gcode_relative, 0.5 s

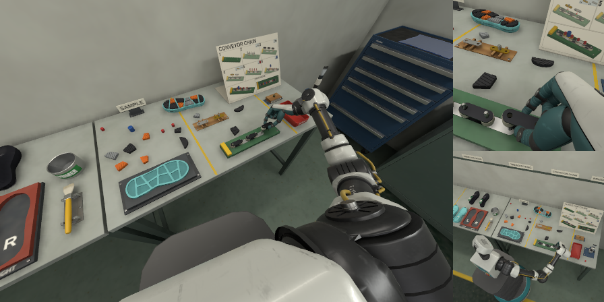R 514 -415 68, -5 51 -86, 98 18 4, 10, tips 16 27 124, 16 59 126, 6 45 62, -10 43 56, -22 41 51. Base. Camera 83 -32 601, 53 -21 -82, -35 -94 1

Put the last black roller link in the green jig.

G91 G1 X-0.1 Y0.0 Z-25.4 A-0.1 B0.1 C0.1 S0.0
